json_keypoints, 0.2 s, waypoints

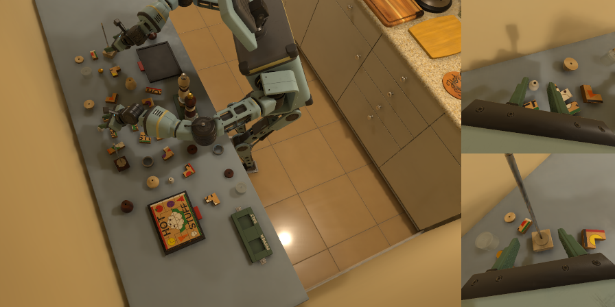R 751 -253 92, 67 -39 -63, -50 -87 0, 78. L 796 189 76, 72 -27 -64, -35 -94 0, 39. Base. Camera 506 1076 1514, -16 -42 -90, -98 16 10
{"right": {"points": [671.3, -206.4, 168.1, 776.0, -210.8, 91.8, 726.9, -295.6, 92.2]}, "left": {"points": [709.9, 221.5, 153.0, 785.9, 161.6, 76.2, 806.5, 216.5, 76.1]}, "base": [0.0, 0.0, 0.000]}

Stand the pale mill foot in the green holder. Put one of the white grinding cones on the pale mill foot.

{"right": {"points": [679.9, -217.4, 138.0, 784.3, -222.3, 61.4, 735.2, -307.1, 62.6]}, "left": {"points": [720.0, 219.9, 133.2, 795.6, 160.0, 56.0, 816.5, 214.9, 56.2]}, "base": [0.2, -0.5, 0.000]}
